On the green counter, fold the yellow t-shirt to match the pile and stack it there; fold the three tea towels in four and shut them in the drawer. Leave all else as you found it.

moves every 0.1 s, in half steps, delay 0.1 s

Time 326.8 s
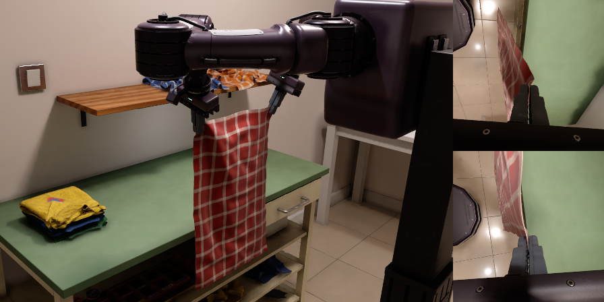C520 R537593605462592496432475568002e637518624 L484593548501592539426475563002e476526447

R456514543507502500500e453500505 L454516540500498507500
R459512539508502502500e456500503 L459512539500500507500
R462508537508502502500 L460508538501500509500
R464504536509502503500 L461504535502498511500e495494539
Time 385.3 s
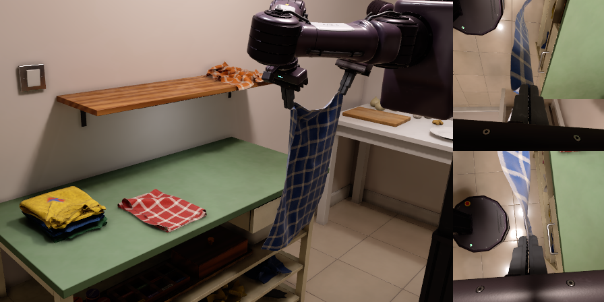C520 R601580632465591477429490569002e697523663 L550580577520591537426490566001e525523478

hold
hold
hold
hold
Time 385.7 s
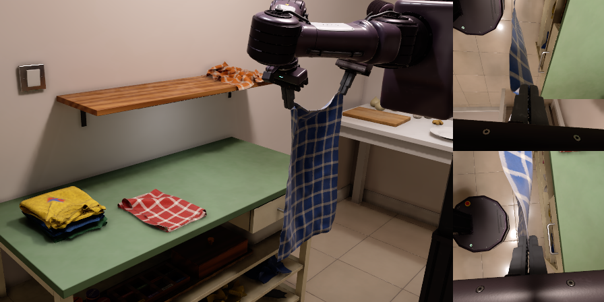C520 R601580631465591477429490569002e697523663 L550580576520591537426489566001e525523478

hold
hold
hold
hold
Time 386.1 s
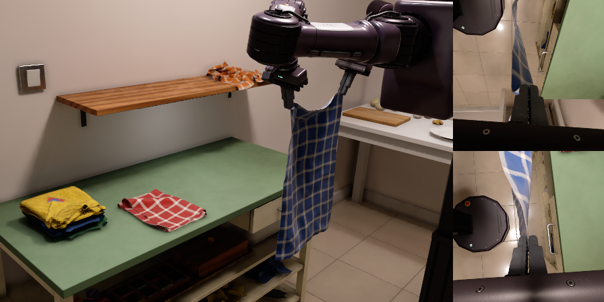C520 R601580632465591477429490569002e697523663 L550580577520591537426490566001e525523478

hold
hold
R498500504503500501500 L497498502501500504500
R493500507507502500500 L492498505500498507500
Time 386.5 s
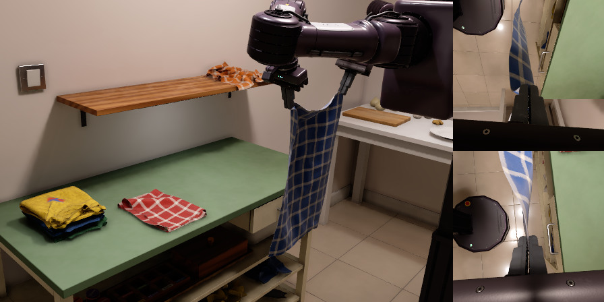C520 R601580632465591477429490569002e697523663 L550580577520591537426489566001e525523478

R487502513510502501500 L484500513500498507500
R480502520510502501500 L479502519501498509500
R473502528508502502500 L473502525501498509500
R468502531508502502500 L467500529501498509500
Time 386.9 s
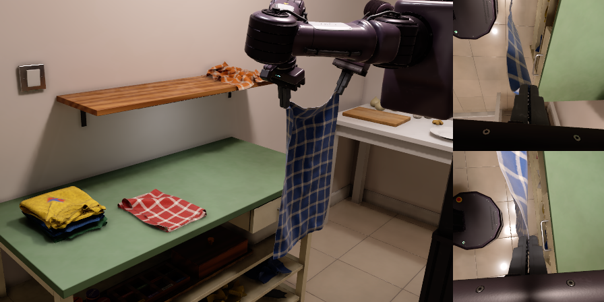C520 R597581635464592483430485569002e693523664 L546580579514592537426485565001e524522481

R463504534508502502500 L462500532501498509500
R460504538510500501500 L459502536501498509500
R457504540510502501500 L457502540500498507500
R454504542508502502500 L454502542498498508500
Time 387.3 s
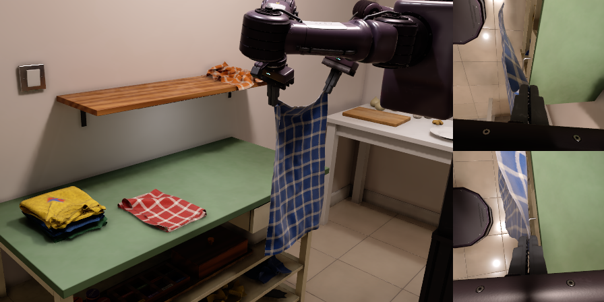C520 R589582643463592489430480569002e686523666 L538581587507592538426480564001e521522488

R452506544508502502500 L451502542499498510500e490486543
R455506544508502502500 L454500542501498509500e494476542
R456504543511502502500e457492504 L454500542501498509500e495480544
R455504541511502502500 L455502541502498511500
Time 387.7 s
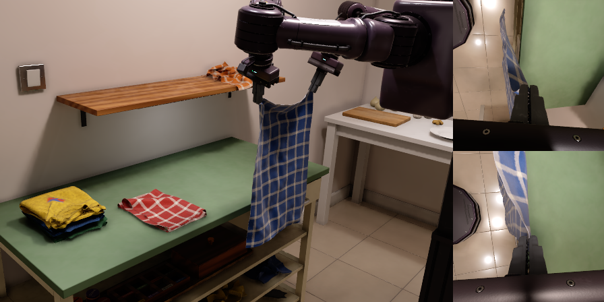C520 R578584653463593495431476569002e677523668 L527582597501593537426476563001e519519498

R459504539508502502500 L458502537502498511500
R459506536508502502500 L459502536501498509500
R461506535511502502500 L459504536502498511500
R465508535512502504500 L461508535505498511500
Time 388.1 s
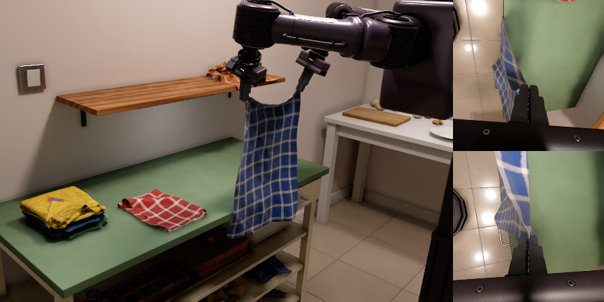C520 R568585662462592502432471568002e668522668 L516582606495592538427470562001e519518506

R466510532512502507500 L462510532505498511500
R463512531512502507500 L463510534505498511500
R464514533511502505500 L463512534505498511500
R464516533511502505500 L462516537505498511500
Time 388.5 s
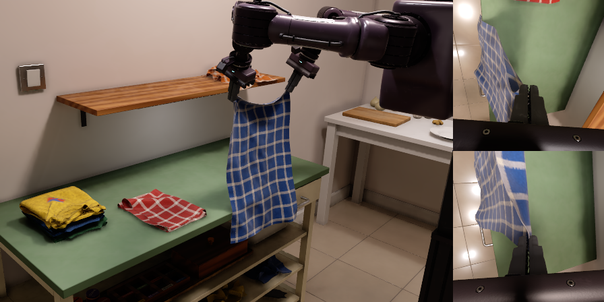C520 R560588670459591510435463566002e662523668 L507585615487591540429463560001e518519512

R464516533512502507500 L462516537505498511500
R464514533512502507500e471502495 L461514535505498511500
R466510532511502505500 L462512532505498511500
R466508532511502505500 L464510533505498511500
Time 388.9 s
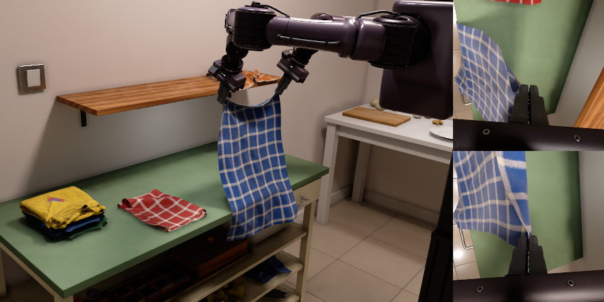C520 R551592678456588518437456564002e656525667 L498589623479588543432456558001e519521519

R468506531511502505500 L466506532505498511500
R467502529512502507500 L466502532505498511500
R468498531512502507500 L466500532505498511500
R468498531509502506500 L465498530505498511500
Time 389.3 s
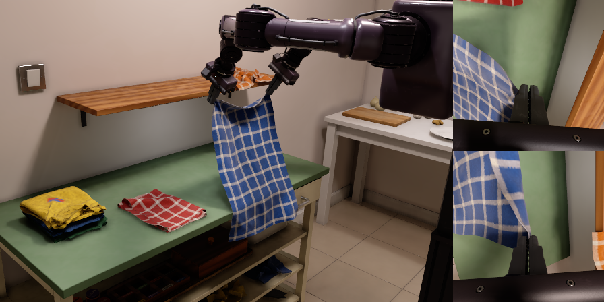C520 R543593686453585525440448561002e651526666 L490591631472585545435449556001e520523526

R466496532509502506500 L465496530504498509500
R463496531509502506500 L466496532505498508500
R465496530509502506500 L466496532505498508500
R468496531508502504500 L467496529504498509500
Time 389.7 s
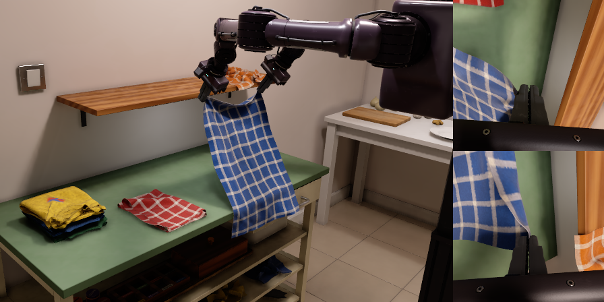C520 R535593693450581531443442558002e645527664 L482591639465581547438443553001e522524532

R468496531508502504500 L469494530507498510500
R468496528509502506500 L471494529507498510500
R473494525511500505500 L473496525504498509500
R477494523511500505500 L474496522504498509500
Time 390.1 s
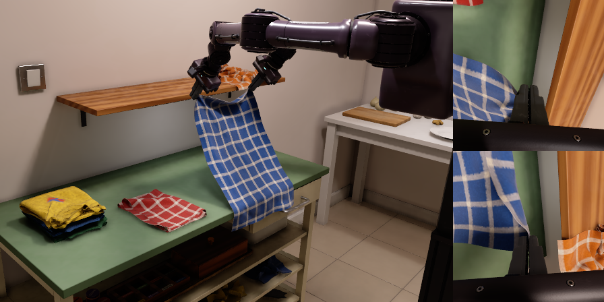C520 R527593700448577536445437555002e638528661 L474590646460577550441437550001e524525539

R480494520509502506500 L479496519505498508500
R484494515509502506500 L483494514505498508500
R486494512 L486494512503500508500
R488496508504500502500 L489494509
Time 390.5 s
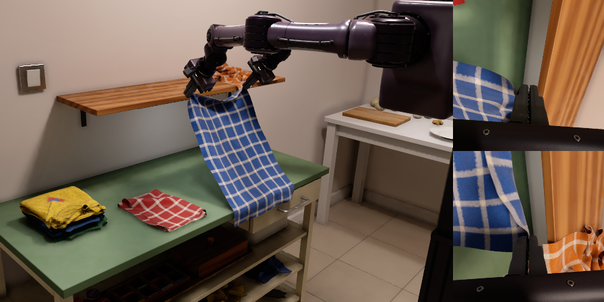C520 R522592706445573542448431551002e634529659 L468590651454573551445432547001e526527544

R491496508504500502500 L491494508502500503500
R491494508504502502500 L492494505
R491494508 L492496505502498503500
R494494506504500502500 L494494506502498503500
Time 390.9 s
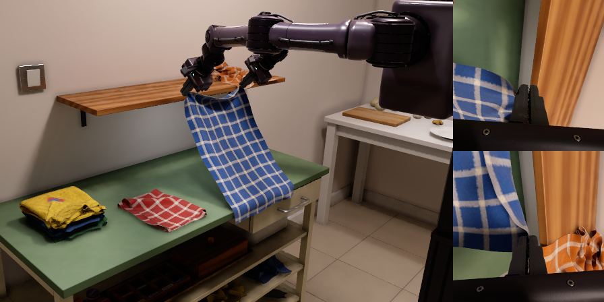C520 R519592708445571544449430550002e630529657 L465589654452571552446430547001e528527548

R496494505 L495496503502500503500
R498494504502500503500 L497494502502500503500
R498494501 L500496500502500503500
R502496499503502501500 L501496497
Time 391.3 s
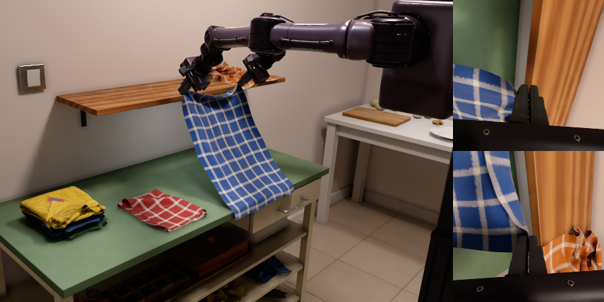C520 R517591710444569545450428549002e628529656 L463589656451569553448428546001e530528550

R502498496
hold
hold
R503498498
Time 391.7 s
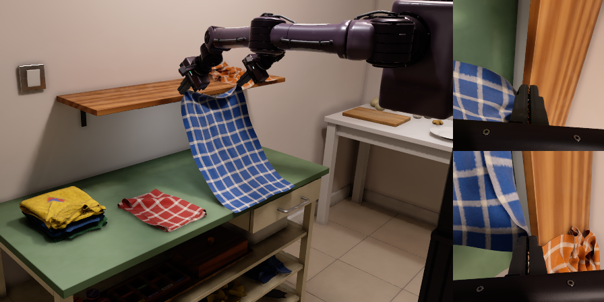C520 R516591710444569546451427548002e628530656 L463588656450569553448427545001e530528550

hold
hold
hold
hold
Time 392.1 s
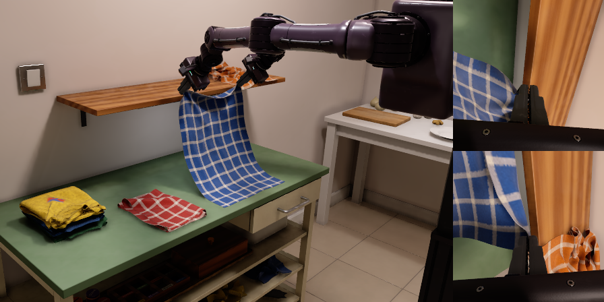C520 R516591710444569546451427548002e628530655 L463588656450569553448427545001e530528550

R507496496 L506496494
hold
R508496497e491496494 L506496494
R505498497
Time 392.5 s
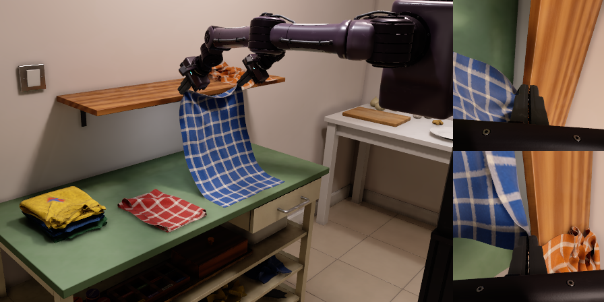C520 R517591710444569546451427548002e628529656 L463588656450569553448427545001e530528550

hold
hold
hold
hold
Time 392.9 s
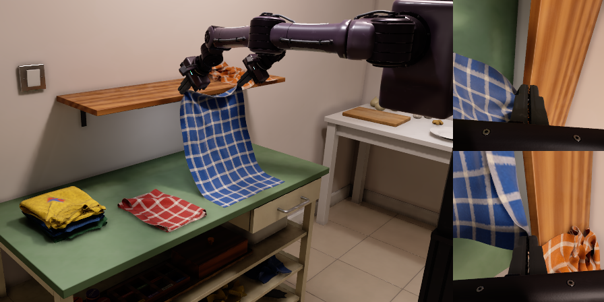C520 R517591710444569546451427548002e628529656 L463588655450568553448427545001e530527550

hold
hold
hold
hold
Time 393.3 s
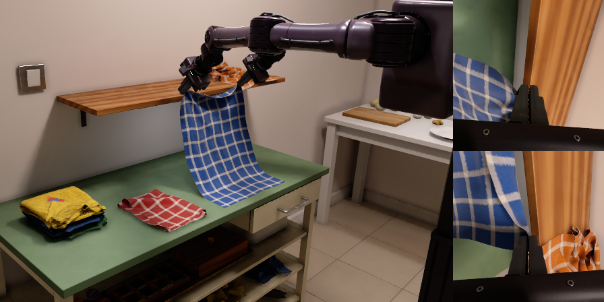C520 R517591710444569546451427548002e628529656 L463588656450569553448427545001e530527550

hold
hold
R505506497501500502500 L505506497
R506516498 L505516497501500502500
R507530500 L508530497
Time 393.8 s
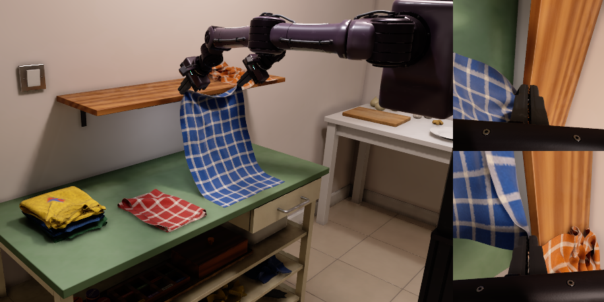C520 R517591710444568546451427548002e628529656 L463589656450568553448427545001e530528550

R507540500503500501500 L508540497
R509552499 L509552499499500503500
R510558501 L509558499
R510562501 L512562500
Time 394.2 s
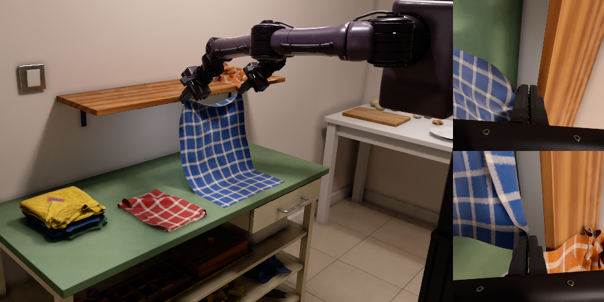C520 R518600711443568547451427547002e628534655 L464598656449568553449427545001e531533551

R511562498503502501500 L511560498501500502500
R509558496 L511558495
R508552495 L509552492501498502500
R512546492502500499500 L511546488498498501500
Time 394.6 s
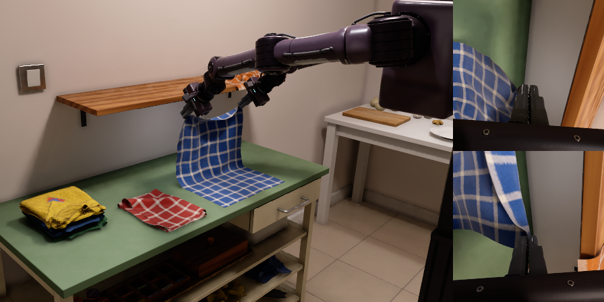C520 R519615712444567548452426547002e626542652 L466612657449568553450426545001e535541555

R516544487499502496500 L515544483496500501500
R521542484499502496500 L522540478494500499500
R523540480499502496500 L526538474
R526538478498502494500 L528538470496498498500e498510489
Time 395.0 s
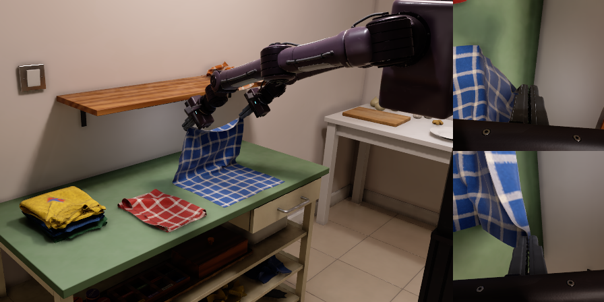C520 R521625710446569548450427548002e625547650 L468623655448569551449428547001e539546557

R526534474 L528536467494498499500
R528534474499500496500e503510498 L528530470497500499500
R530532476 L531534467499500498500
R529528471499500498500 L534532468499500498500
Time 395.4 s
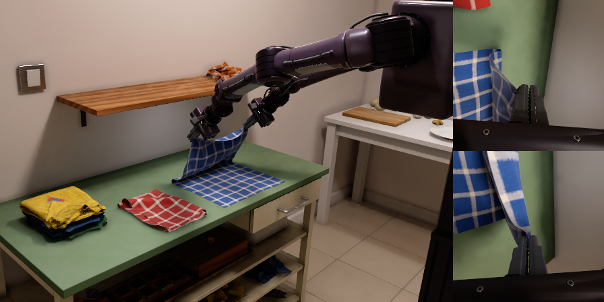C520 R526634705449571548448430549002e628550651 L473631649449571548448430549001e535548551

R534530468 L535530465497500499500
R536528467499500498500 L536530464497500499500
R537528466 L538530463499500498500
R537526466497500499500 L538528463499500498500
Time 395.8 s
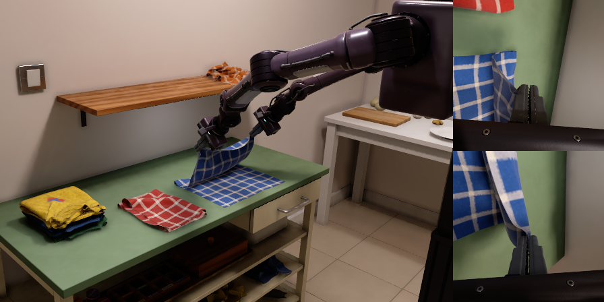C520 R533641699450572548447431549002e634551654 L481639642449572547448431550001e531550544

R537526466 L538528463499502498500
R535526465499500498500 L538530463499502498500e496506486
R533528466499500498500 L536530464499500498500
R533528471498500497500 L534528468499500498500
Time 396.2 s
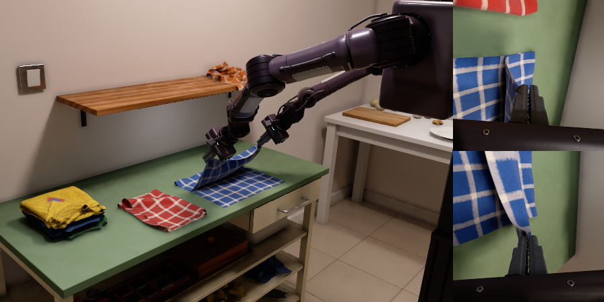C520 R541648692450573547447432550002e640553656 L489646634451573547447432551001e528551537

R532530472 L532532469498500497500
R529532471499500498500e504512495 L531534470
R529536471e500514493 L532538472
R529540471e501518490 L529542471499500498500
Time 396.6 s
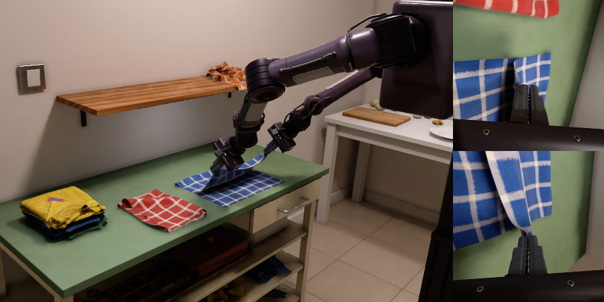C520 R547655686452575546446434551002e643556657 L496653628452575546446434551001e528554534

R530540473499500498500 L529546471
R528540474 L530544473
R527540475499500498500 L528542474
R523536477 L525538476499500498500
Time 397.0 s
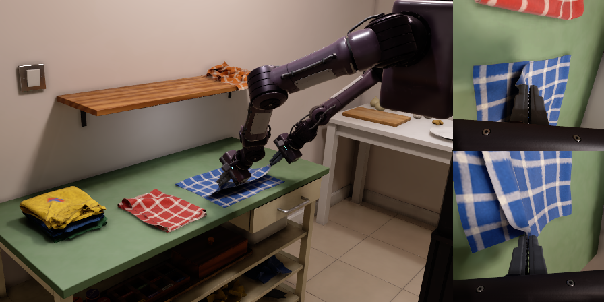C520 R553664680453576545445435552002e645559655 L502663622452576545445434552001e530558532

R520530480 L520534480
R516522485499500498500 L516524485497500499500
R511512491 L511514491
R506504494 L506506494
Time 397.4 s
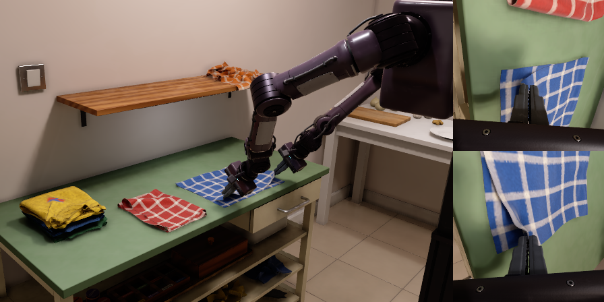C520 R557671676453576545444435552002e646563653 L506671618453577544444436553001e532562532

hold
hold
R502498499
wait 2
L500496500
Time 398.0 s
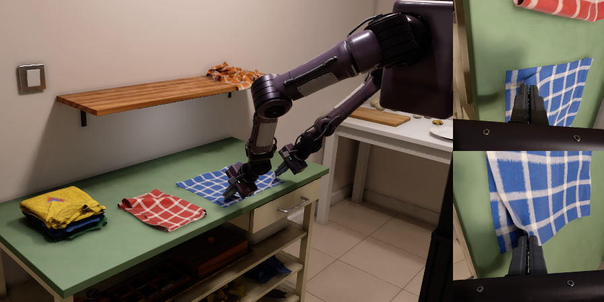C520 R558672675454577545444436552002e646564653 L507672618453577544444436553001e532563532

R500498500 L498496501
L498498501
R500498500
hold
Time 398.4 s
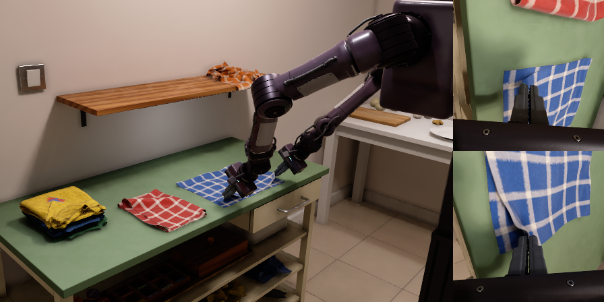C520 R558672676454577545444436552002e645564653 L506672618453577544444436553001e532563532

hold
R504502495 L502502496
R509506492 L504506492
R512512490500498500500 L508512490
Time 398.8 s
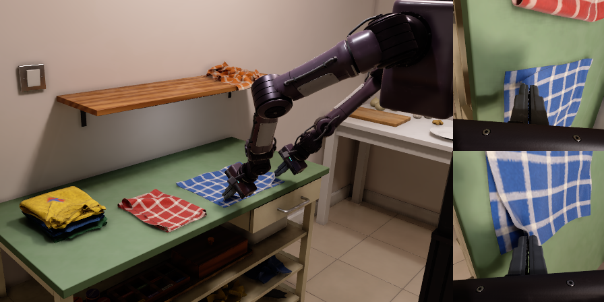C520 R558673675454577544444436553002e645564653 L506673618453577544444436553001e533563532

R514516488 L507516488
R512514490 L507514488500498500500
R509510492 L506510491
hold
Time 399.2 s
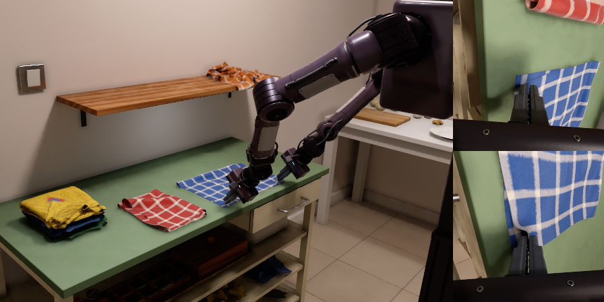C520 R560676673453577544444436552002e646565652 L508676616453577543444436552001e534565532

hold
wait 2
R502498499500500500510 L502498499500500500510
R503498498500500500507 L502498499500500500508
hold
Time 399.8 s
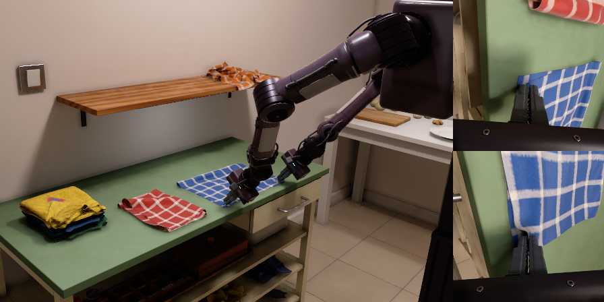C520 R561677673453577544444436552002e646566652 L508676615453577543444436552001e534565532

hold
hold
hold
R501498497500500500509 L502498496500500500509
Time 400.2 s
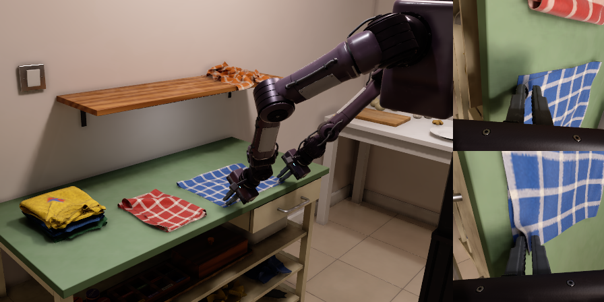C520 R561677673453577544444436552008e646566652 L508676616453577543444436552009e534566532

hold
hold
hold
hold
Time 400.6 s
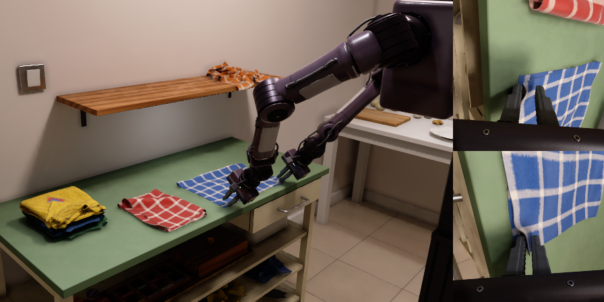C520 R561677673453577544444436552009e646566652 L508676615453577543444436552018e534565532

hold
R506496494 L504498495
R511494491 L511496491
R516494487500500500503 L516492485500500500503e493492497
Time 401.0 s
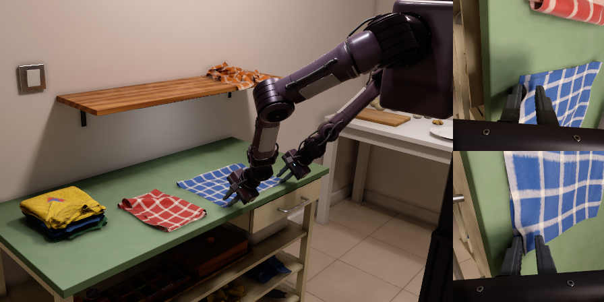C520 R561676672453577544444436552017e647566652 L508676615453577543444436552018e534565532

R522492483 L518490481
R522488478497502499504e509488511 L518488481497502499506
R518482476492506498500 L518486483493506497500
R514478474488508496503 L513478484488510496508
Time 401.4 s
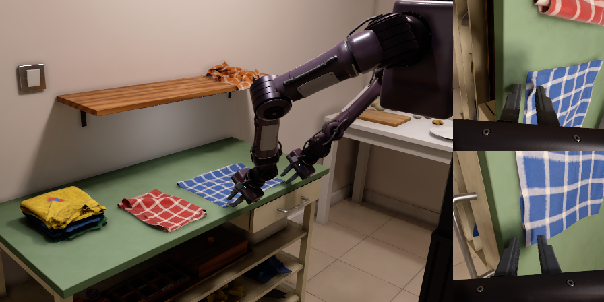C520 R565674668454578543444437554024e650564654 L512674611454578543444437554024e532563529

R512474471487510494500 L512472482485510495500
R508472468486510497503 L509472485488510496504
R509476466486510497500 L507476488488510496500
R510482460485512495500 L505482489485512495500
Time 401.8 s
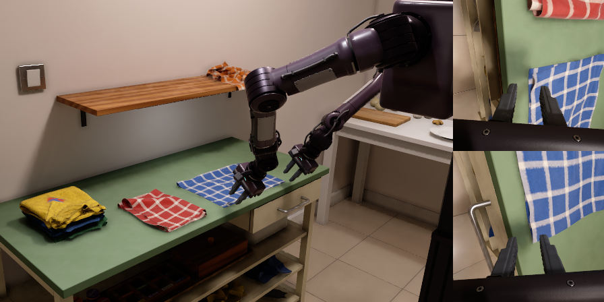C520 R568669662459583538447445564030e653562657 L514669608459583538447445564030e528558526

R509486456485518495500 L503486493482518498500
R506490448483522497503 L499490496483520499500
R503492438483522497500 L499490496483522499500
R501490432483522497500e483522482 L499490496483522499504
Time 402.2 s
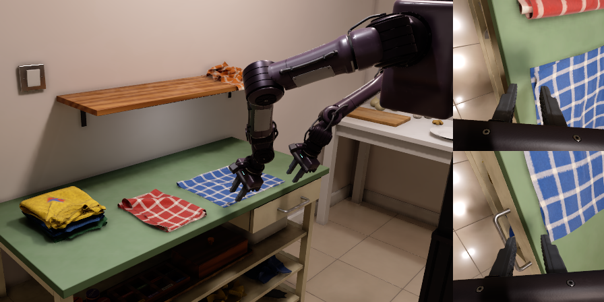C520 R569666652467589532455455577033e655563656 L515667607466588532456455577030e526554527

R500490423482522498500e480524480 L499490496483522499500
R498492420483522497503 L498492497481522500505
R496494417483522497500 L497492495481522500500
R494494415483524497500 L498492497483520499500e506484534
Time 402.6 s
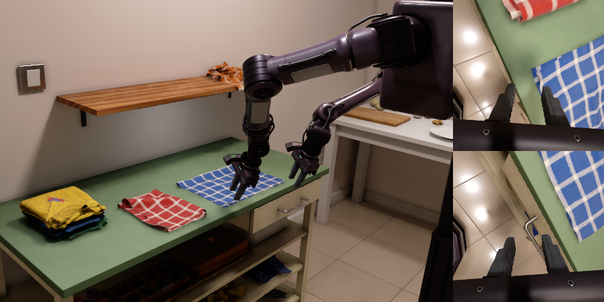C520 R568665635474593525469467589036e652569652 L514665606470592525470466589035e526551531

R494494415483524497500 L498494497483520499500e508486533
R494494415483522497504 L496492498481522500503
R495494420483522497500 L498494494481522500500
R494494425482522498500 L499492498483522499500
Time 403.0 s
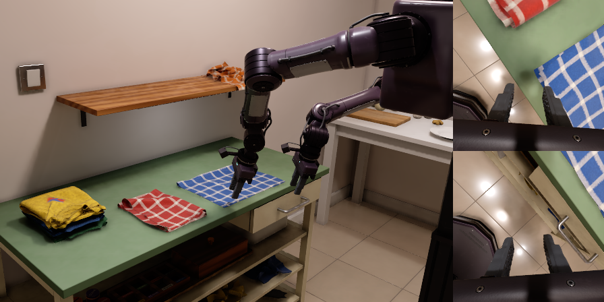C520 R567664616480596517485480597040e647577643 L513664606474595517486479597038e527547537

R494494432482522498500 L498494497483522499500
R495496441483522497503 L501496497483522499500
R496496447483522497500 L501496497483522499500
R497498459483522497500 L501496497481520500504
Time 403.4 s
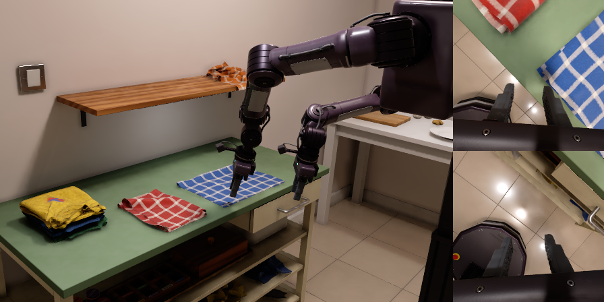C520 R565663602484598507501493600043e644583634 L512663605477597508502492600038e529546542

R499498472484522498500e494506487 L501496497481520500500e520510530
R502498484487518499500 L503496498487516502500
R501498494493508500500 L502498496493508500500
hold
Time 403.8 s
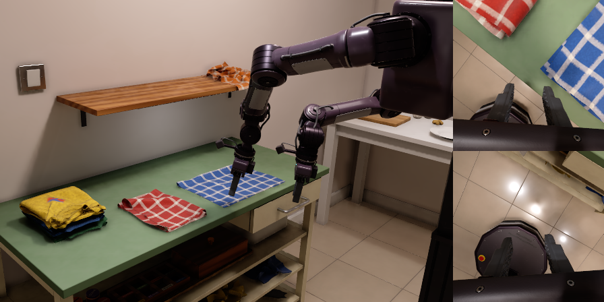C520 R565663597486599499516503599043e643585630 L512663605477597500516504599042e532546547

R502498499 L501498497
hold
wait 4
L503500498
hold
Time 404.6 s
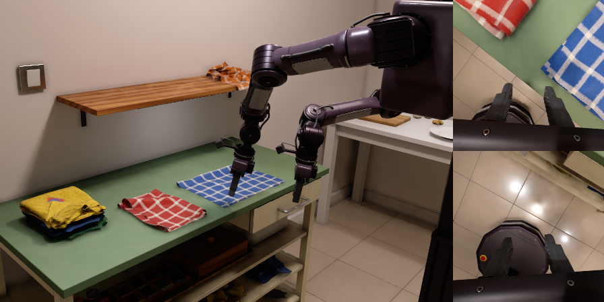C520 R564663597486599498516504599043e643585630 L512663605478597500516504599042e532546548

hold
hold
B501500498
B506502491
B514504482
